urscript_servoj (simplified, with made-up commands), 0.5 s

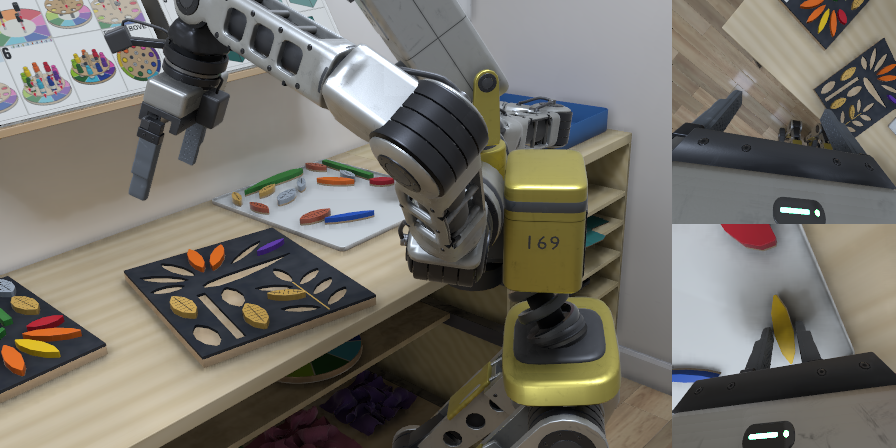R joints 109 121 -104 110 -105 87 40, 222 -587 24, 11 -13 -98, -77 -63 0, 32. L joints 7 131 29 100 -49 89 -156, 365 319 386, 40 -2 -91, -5 -100 0, 110. Torso joints 282. Base. Camera -46 1120 668, 24 -89 -38, -97 -23 -7
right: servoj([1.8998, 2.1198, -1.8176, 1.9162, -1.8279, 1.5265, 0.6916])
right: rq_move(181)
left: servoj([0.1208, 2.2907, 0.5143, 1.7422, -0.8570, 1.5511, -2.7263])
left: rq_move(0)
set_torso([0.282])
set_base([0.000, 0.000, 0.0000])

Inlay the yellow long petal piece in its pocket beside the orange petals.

right: servoj([1.9045, 2.1078, -1.7712, 1.9242, -1.8105, 1.5775, 0.6996])
right: rq_move(220)
left: servoj([0.1207, 2.2911, 0.5146, 1.7412, -0.8566, 1.5516, -2.7268])
